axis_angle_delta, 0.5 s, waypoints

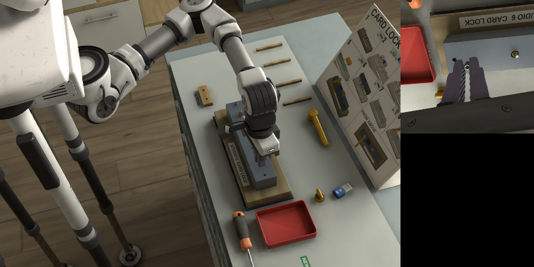R 604 -190 983, 0 0 -100, -13 99 0, 8. Base. Camera 374 -911 2013, 8 64 -77, 97 -24 -10

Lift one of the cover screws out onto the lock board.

position: -2.2 11.9 -0.4; rotation: 0.01 0.01 -1.00 33.4; gripper: 0.0
base: 0.0 0.0 0.0
